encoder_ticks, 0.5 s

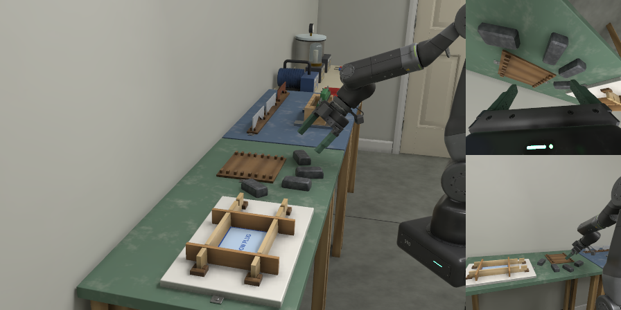R joints 50 11 101 36 39 -74, 371 -331 118, 62 -18 -76, 5 98 -19, 110. Torso joints 375. Base. Camera 1218 1062 673, -36 -86 -35, -92 39 1
2620,2175,3197,2454,2487,1209,110,375,0,0,2048

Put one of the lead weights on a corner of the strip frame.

2836,2282,3092,2532,2629,1159,110,375,0,0,2048
